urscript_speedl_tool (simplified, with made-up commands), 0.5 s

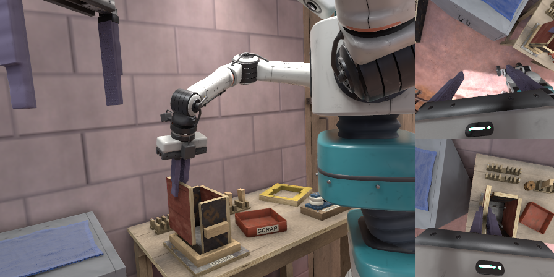R -98 239 769, -17 95 26, 85 1 53, 11. L -166 -19 359, 0 100 0, 38 0 93, 128. Base. Camera 431, -1 12 99, 100 6 0

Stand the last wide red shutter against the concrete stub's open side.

right: speedl(in_tool([-0.016, 0.013, -0.007, 0.00, 0.00, 0.00]), a=5)
right: rq_move(254)
left: speedl(in_tool([0.000, 0.000, 0.000, 0.00, 0.00, 0.00]), a=5)
left: rq_move(0)
set_base([0.000, 0.000, 0.000])
